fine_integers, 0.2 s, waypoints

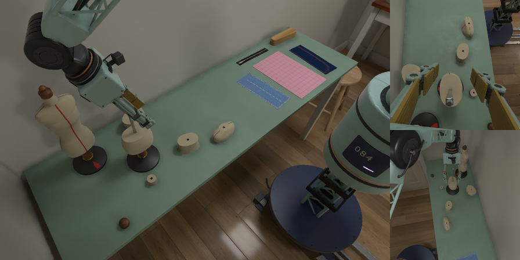R 634 -553 262, -43 7 -90, 19 98 -1, 81. Camera 838 -38 858, -39 -47 -80, -77 64 0
63409,-55256,26194,-2581,-26804,-395,8140

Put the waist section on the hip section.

59919,-53905,27237,-3587,-27818,-605,7763
